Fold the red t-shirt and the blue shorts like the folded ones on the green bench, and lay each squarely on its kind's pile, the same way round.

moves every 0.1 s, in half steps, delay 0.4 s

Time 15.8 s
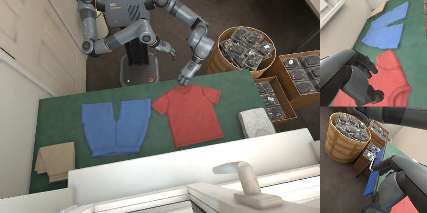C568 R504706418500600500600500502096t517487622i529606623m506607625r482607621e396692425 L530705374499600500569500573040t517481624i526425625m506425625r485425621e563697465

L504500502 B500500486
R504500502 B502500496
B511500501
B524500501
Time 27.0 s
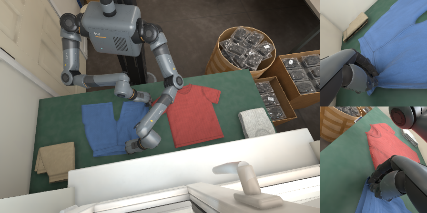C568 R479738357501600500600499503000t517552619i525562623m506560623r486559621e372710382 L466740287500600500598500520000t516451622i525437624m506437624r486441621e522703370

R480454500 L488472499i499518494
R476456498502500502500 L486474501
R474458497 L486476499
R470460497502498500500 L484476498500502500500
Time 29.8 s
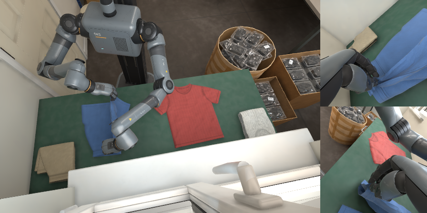C568 R432706352499600500600501508000t517552619i525562623m506560623r486559621e342699389 L441722285500600501599500515000t515451622i525438624m506437624r486441621e508695360

R452510497500500502500 L478504500499500506500
R450514497500500504500 L476506498499500506500
R452516495500500504500 L476506498
R452520497502500504500 L478508500500500504500
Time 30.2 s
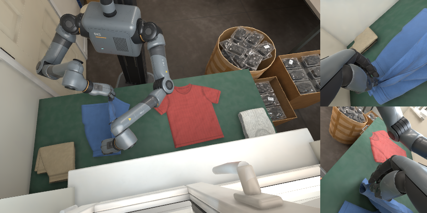C568 R427707352498600500600502508000t517552619i525562623m506560623r486559621e339700391 L439722285499600500599501515000t515451622i525438624m506437624r486441621e507696360

R452520497500500504500 L478510500499500506500
R456522498500500504500 L478510498497500506500
R460522498500500504500 L480510498497502506500
R460524496500500504500 L482512498499500506500
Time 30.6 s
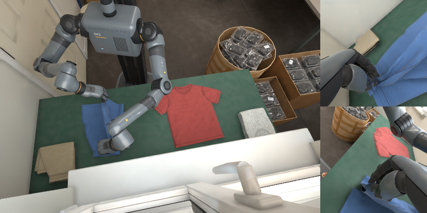C568 R416711351496600500600504508000t517552619i525562623m506560623r486559621e333700398 L434724284495600499599505515000t515451622i525438624m506437624r486441621e504696360

R462528496500500504500 L482512498499500506500
R462530498500500504500 L480514500
R464532498499500506500 L480516498498500504500
R464538498e491510525 L482518498499500506500
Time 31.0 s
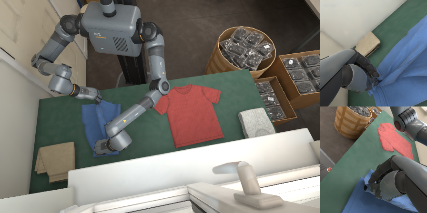C568 R406716350493600499599507508000t517552619i525562623m506560624r486559621e329701404 L429726284491600498599509514000t515451622i525438624m506437624r486441621e502698360

R466540497500500504500 L484520498499500506500
R470540497500500504500 L484520498499500506500
R472540499500500504500 L484520496
R478534500500500504500 L488516497498500504500
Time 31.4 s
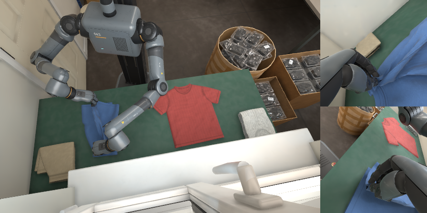C568 R398723350490599499599510507000t517552619i525562623m506560624r486559621e326702409 L425730284487599498598513514000t515451622i525438624m506437624r486441621e499699360

R486524501 L492512499
R494514501 L498506500500500502500
hold
hold
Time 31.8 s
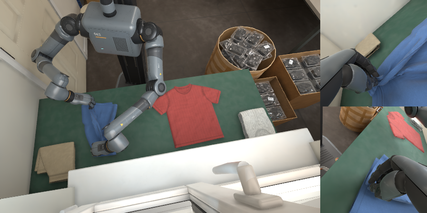C568 R392732349487599499599513507000t517552619i525562623m506560624r486559621e325703414 L421734283484599497598517514000t515451622i525438624m506437624r486441621e497701361

L500500500
hold
Re514522501
R500498500e528542503
Re534548503
R500500500e530538501
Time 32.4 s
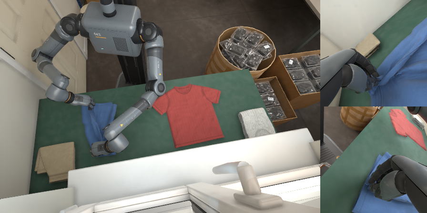C568 R391733349487599499599514507000t517552619i525562623m506560624r486559621e324703415 L421735283483598497597517514000t515451622i525438624m506438624r486441621e496701361

Re518520500 Li499517493
hold
hold
R500500502500500502500
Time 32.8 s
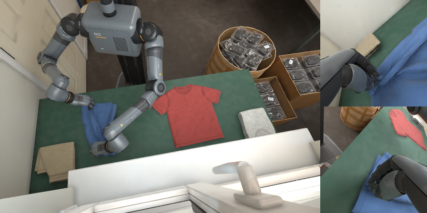C568 R391733349487599499599513507000t517552619i525562623m506560624r486559621e331712415 L421735283483598497598517514000t515451622i525438624m506438624r486441621e496701361

R494500501500500504500 L498500500
R486500501499500506500 L494500499
R478500500501500506500 L490498499500498500500
R474500501501500508500 L490498499
